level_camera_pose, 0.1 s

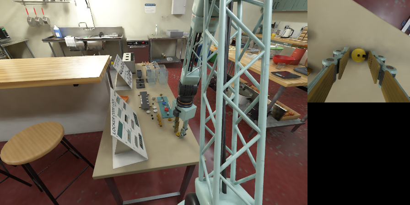R 169 652 562, 0 100 0, 50 0 -87, 48. Base. Head -31 36. Camera 680, 0 59 81, 100 0 0
R542663390500600500550500413048 B500500500 E500500

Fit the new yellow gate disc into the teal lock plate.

R542664390500600500550500413008
